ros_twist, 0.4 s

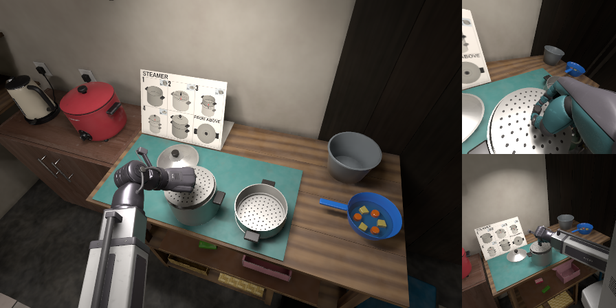R 569 361 179, 23 27 -93, 76 -65 0, 0, tips 15 37 121, 16 64 122, 7 32 70, -8 28 64, -17 31 57. Base. Camera 319 -100 889, 46 45 -77, 63 -77 -7

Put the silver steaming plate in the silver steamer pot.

twist: {linear: {x: 0.006, y: 0.006, z: -0.088}, angular: {x: 0.04, y: -0.06, z: 0.00}}
gripper: {position: 0.000}
thumb: {thumb_x: 0.004, thumb_y: 0.001, thumb_z: 0.001}
index: {index_x: 0.000, index_y: 0.000, index_z: 0.000}
middle: {middle_x: 0.000, middle_y: 0.003, middle_z: 0.001}
ring: {ring_x: 0.000, ring_y: 0.000, ring_z: 0.000}
little: {little_x: 0.000, little_y: 0.000, little_z: 0.000}
cmd_vel: {linear: {x: 0.000, y: 0.000}, angular: {z: 0.000}}
